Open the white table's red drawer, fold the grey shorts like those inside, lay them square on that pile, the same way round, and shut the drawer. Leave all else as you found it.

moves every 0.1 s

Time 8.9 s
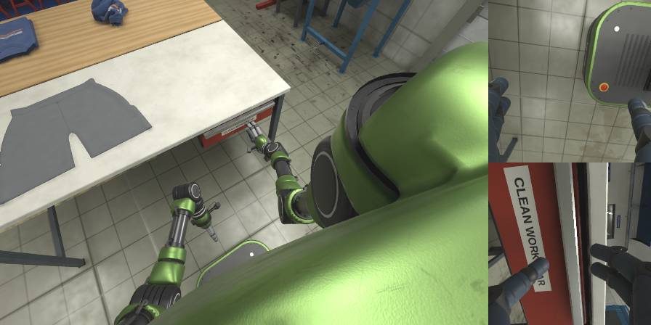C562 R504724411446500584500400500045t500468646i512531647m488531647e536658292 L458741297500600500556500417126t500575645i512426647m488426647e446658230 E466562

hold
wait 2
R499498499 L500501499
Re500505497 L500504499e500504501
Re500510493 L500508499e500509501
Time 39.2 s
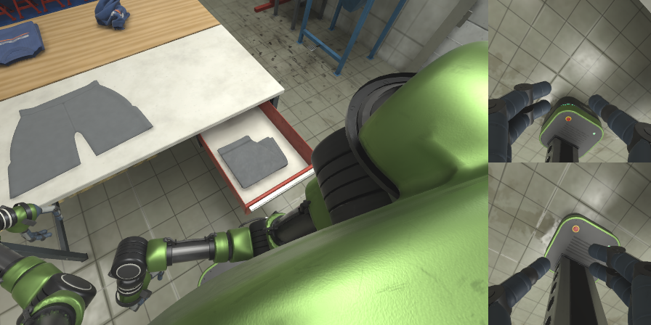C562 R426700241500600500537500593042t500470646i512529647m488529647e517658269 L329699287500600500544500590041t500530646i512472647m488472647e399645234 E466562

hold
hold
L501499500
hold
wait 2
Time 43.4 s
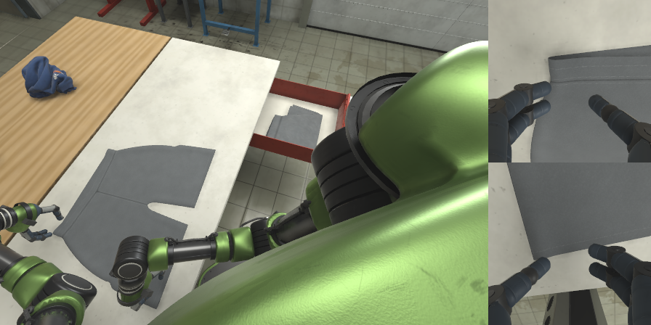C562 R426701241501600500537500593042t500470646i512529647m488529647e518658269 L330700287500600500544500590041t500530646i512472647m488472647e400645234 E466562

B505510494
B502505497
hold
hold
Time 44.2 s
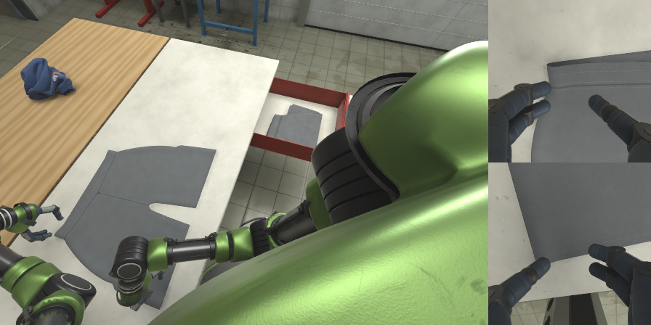C562 R426701241500600500537500593042t500470646i512529647m488529647e517658269 L329700287500600500544500590041t500530646i512472647m488472647e399644234 E466562

E536499
E569497
E602496
E626495
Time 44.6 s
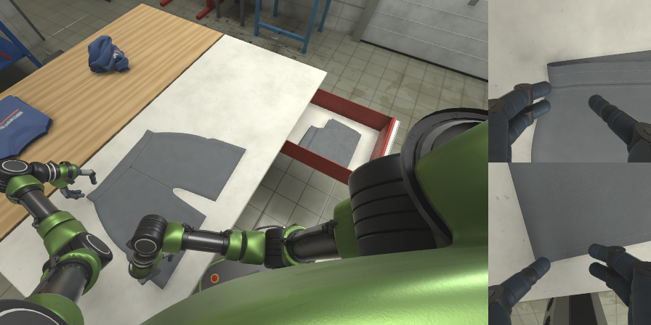C562 R432701262500600500563500578042t500470646i512529647m488529647e527658262 L353700335500600500569500573041t500530646i512472647m488472647e404645263 E483562

E636495
E631495
E611496
E579497
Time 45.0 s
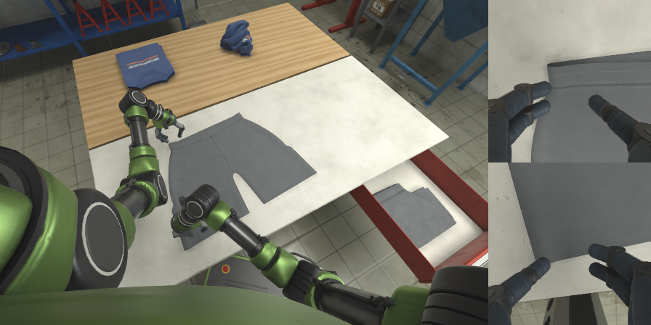C560 R457701291500600500594500534042t500470646i512529647m488529647e539658242 L427700394500600500596500527041t500530646i512472647m488472647e434645306 E514560

hold
hold
hold
hold
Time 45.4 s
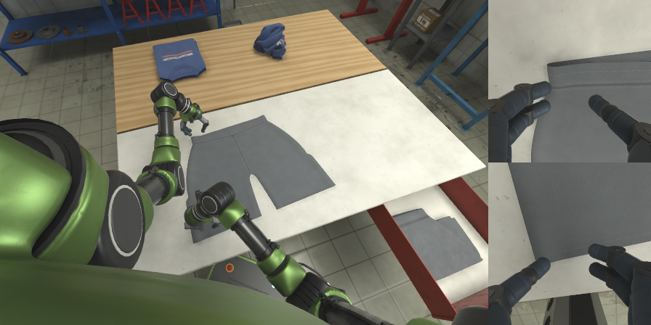C560 R463701295500600500597500524042t500470646i512529647m488529647e540659238 L444700401500600500599500517041t500530646i512472647m488472647e442645312 E520560

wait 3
R498501498 L501501498500499500500
R496503498 L501504498500498500500
R492506497500499500500 L501508497500497500500
R489508496 L501512497500496500500
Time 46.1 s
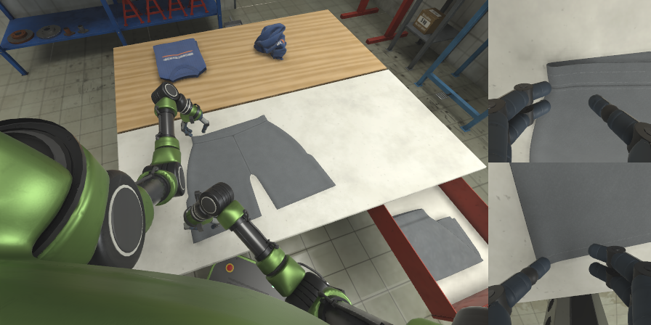C560 R462702295500600500597500524042t500470646i512529647m488529647e539658238 L444701401500600500598500519041t500530646i512472647m488472647e442645312 E520560

R487512496500498500500 L501515497500495500500
R486515496501497500500 L501518497501494500500
R488518496 L501520497501495500500
R490520496501498501500 L501520498501496500500
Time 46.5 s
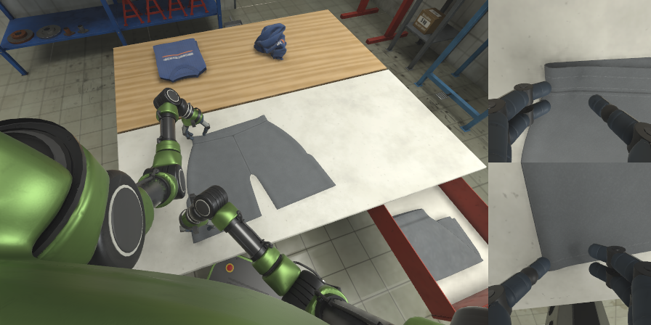C560 R458707294501600500596500527042t500470646i512529647m488529647e537658239 L445707400500600500597500524041t500530646i512472647m488472647e442646310 E520560

R494520497 L501518499
R496519498 L501516499
R498515498 L501513499
R499512498 L501509499
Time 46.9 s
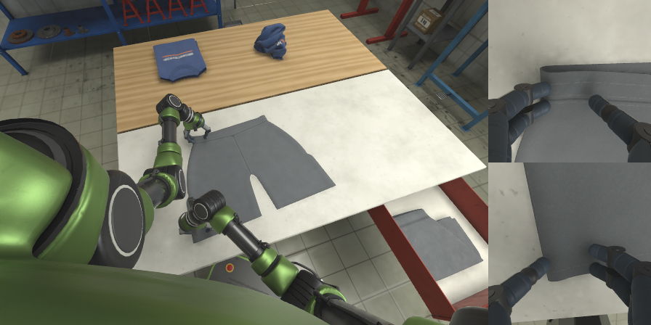C560 R456713294500600500596500528042t500470646i512529647m488529647e537658240 L445712400500600500596500526041t500530646i512472647m488472647e442646310 E520560

R500507498500500500500 L500505499
hold
hold
hold
hold
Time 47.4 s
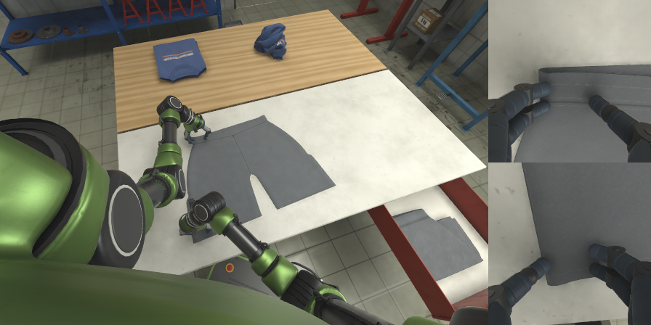C560 R456715293500600500596500528042t500470646i512529647m488529647e536658239 L445715400500600500596500526041t500530646i512472647m488472647e442646311 E520560

hold
L501498498
hold
hold
L501498498
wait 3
R500500499
R500501499 L501501499
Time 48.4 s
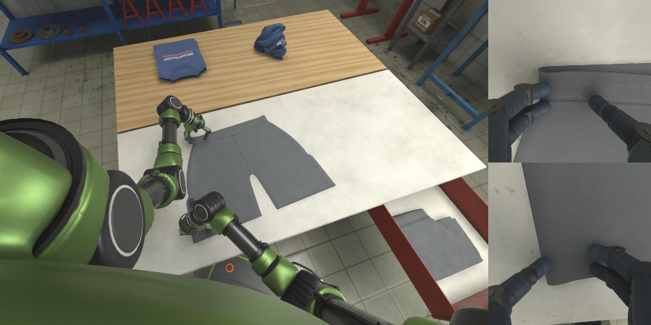C560 R456715293500600500596500528042t500470646i512529647m488529647e536658239 L445714400500600500596500526041t500530646i512472647m488472647e442647310 E520560

R500502499 L501502499
R501503499 L501503499
R501504499 L500503499
R501504499 L500503499
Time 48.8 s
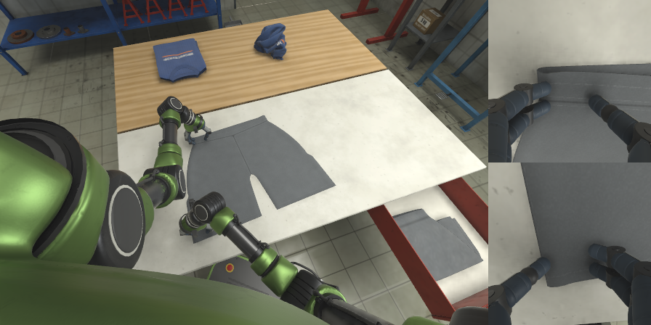C560 R456716293500600500596500528042t500470646i512529647m488529647e536658240 L445715400500600500596500526041t500530646i512472647m488472647e442646310 E520560

R500504499 L500503499
R500504499 L500503499
L501503499
R501502499m500501500 L500503499i500499500m500499500
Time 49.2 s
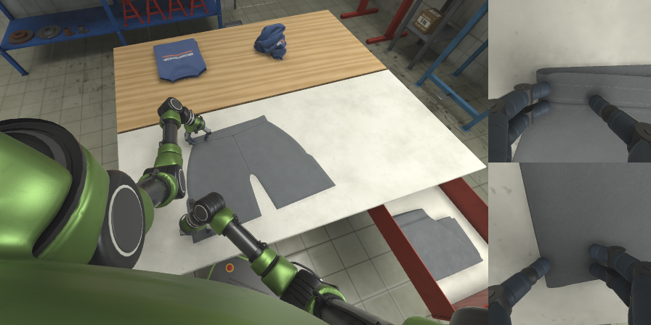C560 R456717294500600500596500528042t500470645i512529646m488529646e536658240 L445716400500600500596500526041t500530646i512472647m488472647e442646311 E520560

Ri500501500
hold
Rm500501501
Ri500501501
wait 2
Rt500505500i500496500m500496500 L501502498t500495500i500504500m500504500
R502502500i500495500m500495500 L502502499
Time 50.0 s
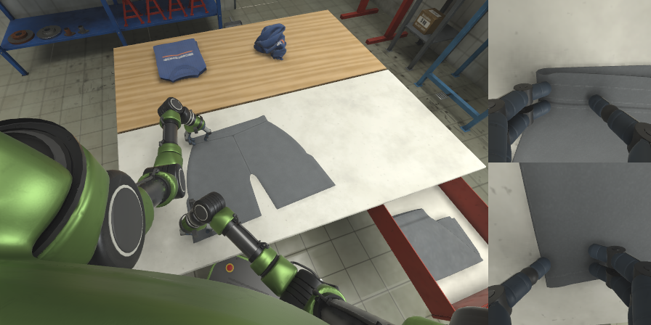C560 R456717294500600500596500528040t500471645i512528646m488528646e536658240 L445716400500600500596500526040t500530646i512472646m488472646e442646312 E520560

R503502500t500505500 L503502499t500495500m500504500
R503502500t500505500i500495500m500495500 L503502499t500495500i500504500m500504500
R503502499t500505500i500496500m500496500 L503502499t500495500i500504501m500504501
R503502500t500505500i500496500m500496500 L503502499t500495500m500504501
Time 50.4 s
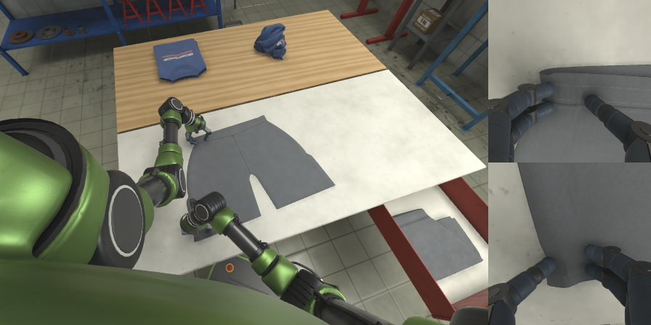C560 R456717294500600500596500528029t500477645i512524646m488523646e536658240 L445716401500600501596500526032t500525646i512476646m488476646e442646312 E520560

R504502500t500505500i500496500m500496500 L503502499t500495500i500504500m500505500
R504502500t500505500i500496500m500496500 L504502499t500494500i500505500m500506500
R504502499t500505500i500496500m500496500 L504502499t500494500i500505500m500506500
R504502499t500505500i500496501m500496501 L504502499t500494500i500505500m500505500
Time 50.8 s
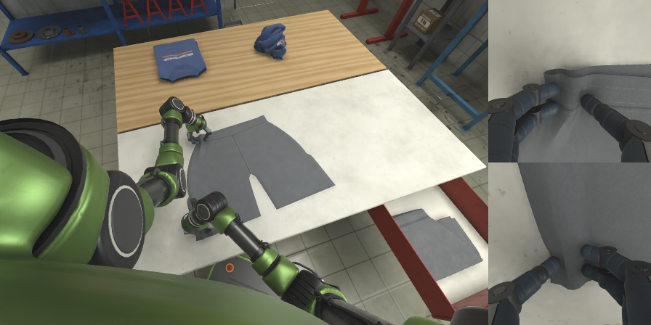C560 R457717295500600500596500528021t500482645i512520646m488520646e537658240 L446716401500600501596500526023t500521646i512480647m488481647e443646312 E520560

R504503499t500505500i500496501m500496501 L504503499t500494500i500505500m500506500
R504503499t500505500i500496500m500496500 L503502499t500494500i500505500m500506500
R504503499t500505500i500495500m500495500 L503502499t500494499i500505500
Rt500506500i500495500m500495500 Lt500493499i500505500m500506499
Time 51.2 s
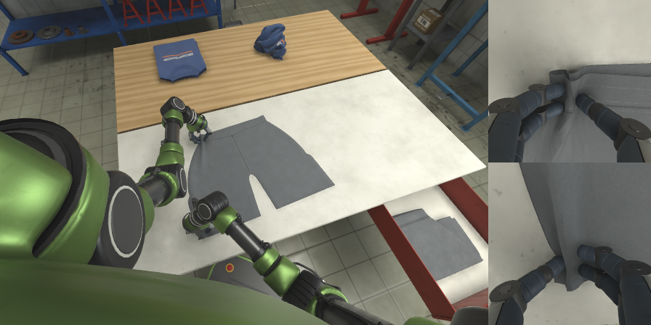C560 R458717295500600500596500528012t500487646i512516647m488516646e537658240 L447716401500600501596499526012t500515646i512485646m488486647e443646312 E520560

Rt500505500i500495500m500495500 Lt500494499i500505500m500506499
Rt500506500i500495500m500495500 Lt500494500i500505500m500506500
Rt500506500i500494500m500495500 Lt500499500i500505500
R501503498t500504500m500494500 Li500506500m500506500
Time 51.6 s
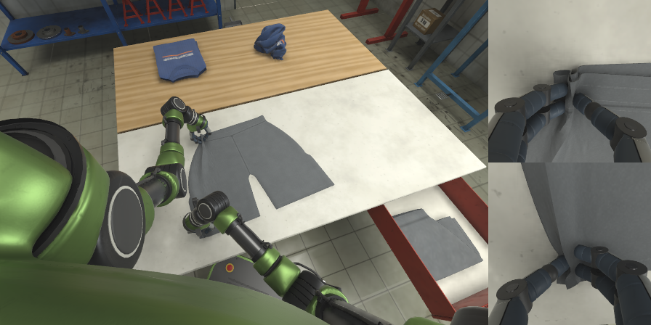C560 R458716295500600501596500528004t500492646i512513647m488512647e537658240 L447716401500600501596499526005t500512646i512490647m488489648e443646312 E520560

R501503498t500501499i500498499m500494499 Lt500500499i500506499m500502499
Rm500493499 Li500507499
R501503498t500515493i500488495m500489495 Li500507499
Rt500526486i500479491m500481491 Li500507499
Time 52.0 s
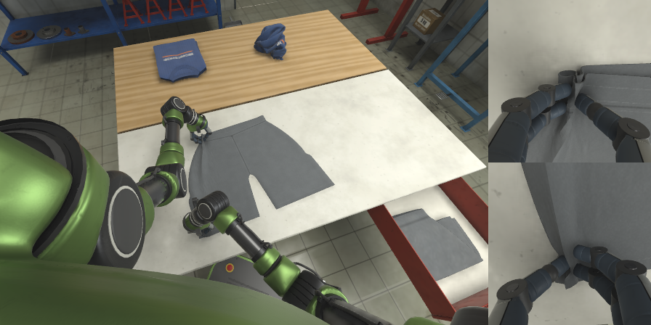C560 R458716295500600500596500528000t500493646i512512647m488510647e537658240 L447716401500600500596500526005t500514646i512494648m488490647e443646312 E520560

Rt500534478i500472486m500474486 Lt500487495i500509496m500511496
Rt500531479 Lt500476487i500518490m500520491
Rm500475486 Lt500467480i500525485m500527486
Ri500475487 Li500525485m500525486
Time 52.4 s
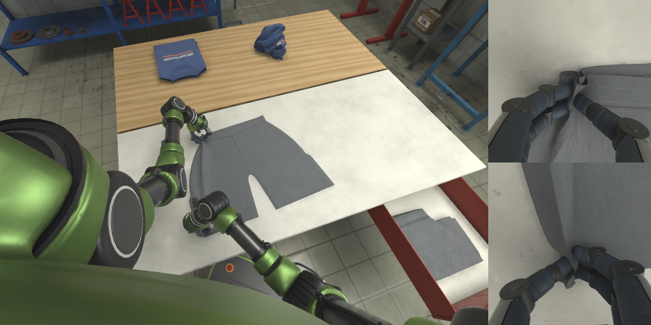C560 R458716295500600500596500528000t500496645i512510646m488509646e537658240 L447716401500600501596500526001t500512645i512494647m488493646e443646312 E520560

hold
Rm500475487
Rt500529480
R501500498 L501501498
R502497498 L501498498
R503492499 L502495499
R504485500 L502491499
R505478500500500502500 L503487499499500501500
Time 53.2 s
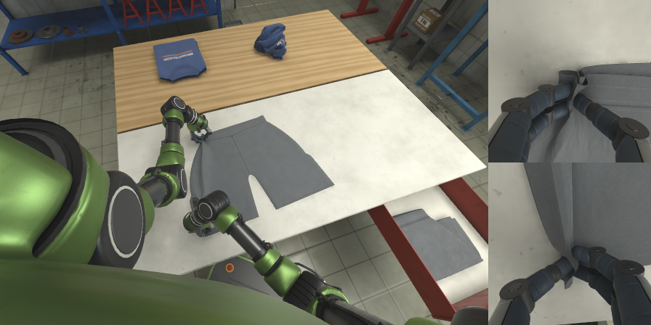C560 R459714295500600500596500528000t500496645i512510646m488509646e538658239 L448715401500600500596500526001t500512645i512494647m488493646e444646311 E520560

R507473500499501504500 L504484500499501503500
R509471501498502506500 L504482501499501505500
R510469502498503508500 L504483501499502507500
R511469502497503509500 L503484501498502508500
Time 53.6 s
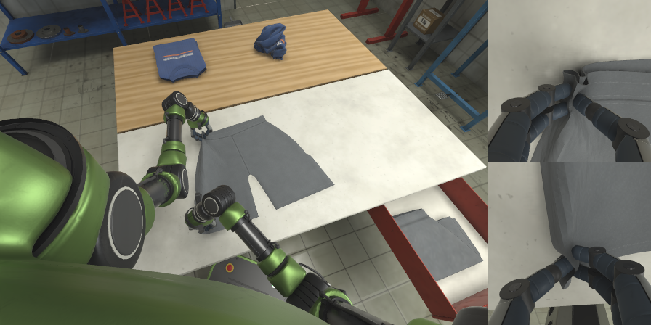C560 R461706295494600499596506526000t500496645i512510646m488509646e541659238 L449710401496600499597504525001t500512645i512494647m488493646e445646311 E520560

R512469502497503509500 L503485501498503508500
R514470503497503509500 L503485501498503508500
R515471503498503508500 L503485501498503508500
R516472504498502507500 L504485501498502508500
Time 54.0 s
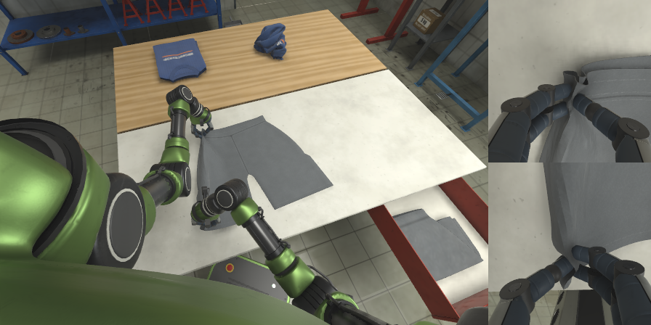C560 R465696296484599496596516522000t500496644i512510646m488509646e544659236 L449706401487599497597513522001t500511645i512494647m488493646e447645313 E520560

R517472505499500506500 L504483501498502507500
R518473505499499505500 L506482502498501507500
R519474506499499504500 L508482502498500506500
R520475506499499503500 L509482503499500505500
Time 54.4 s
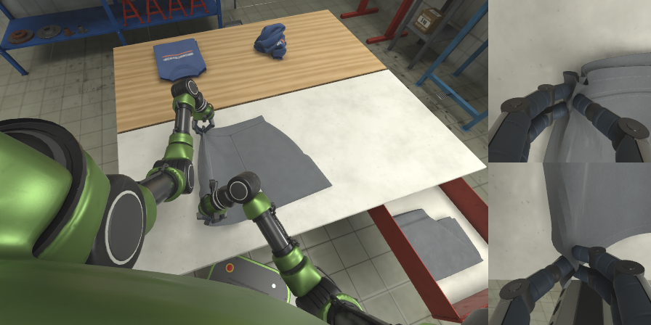C560 R470687298478597495595523522000t500496644i512510646m488508646e546660236 L451701402479598495596521520001t500511645i512494647m488493646e449644315 E520560

R521476507499499503500 L511482503499499504500
R522476508499499503500 L512482504499500504500t500470482
R523477508499499503500 L512483504499499504500
R523479509499499503500 L513484504
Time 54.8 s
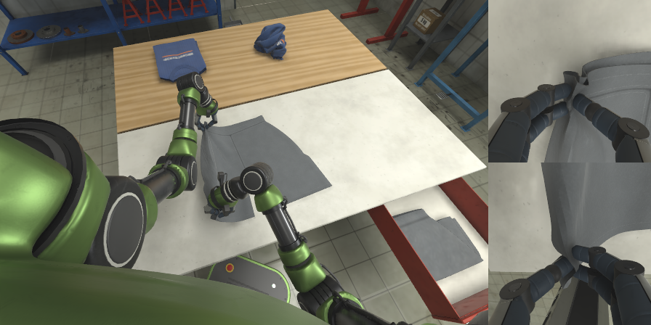C560 R477680301474596493594526523000t500496644i512510646m488508646e547660237 L454696404475597494594526520001t500511645i512494647m488493646e451642317 E520560

R522482508 L512486503500499503500
R519485507500499502500 L511487503500500503500
R515488505 L509489502
R510491503500499501500 L506492501500500502500
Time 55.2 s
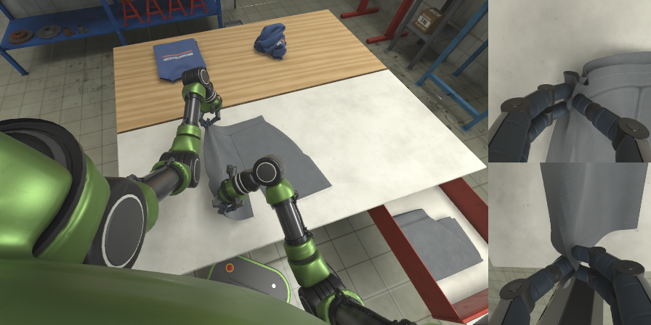C560 R483675304472596493593529524000t500496644i512510646m488508646e547659239 L457692405472596493593529521001t500511645i512494647m488493646e453641319 E520560

R506495501
hold
hold
hold
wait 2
